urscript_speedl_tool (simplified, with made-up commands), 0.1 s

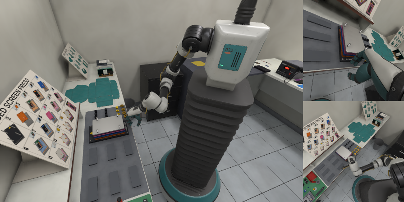R -90 641 620, 0 100 0, -97 0 26, 30, tips 15 24 124, 24 69 125, 6 70 125, -10 41 66, -22 39 60. Base. Camera 702, 2 60 80, 100 -3 0

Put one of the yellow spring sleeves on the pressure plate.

speedl(in_tool([0.000, 0.000, 0.000, 0.00, 0.00, 0.00]), a=5)
rq_move(174)
set_thumb([0.000, 0.000, 0.000])
set_index([0.000, 0.000, 0.000])
set_middle([0.000, 0.000, 0.000])
set_ring([0.000, 0.000, 0.000])
set_little([0.000, 0.000, 0.000])
set_base([-0.152, -0.130, 0.13])
